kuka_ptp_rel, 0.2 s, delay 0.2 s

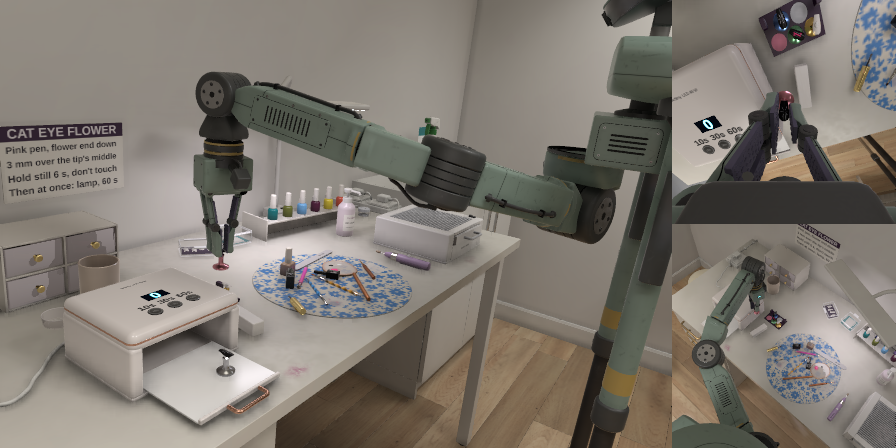R joints -65 102 83 61 -97 -102 35, 753 358 158, 0 0 -100, -53 -85 0, 11. Torso joints 579. Base. Camera 233 1060 458, 39 -88 -28, -90 -43 9

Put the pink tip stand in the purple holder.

PTP_REL {A1 3.61, A2 -2.20, A3 0.57, A4 -4.26, A5 1.72, A6 1.66, A7 3.46}
GRIP(9.5)
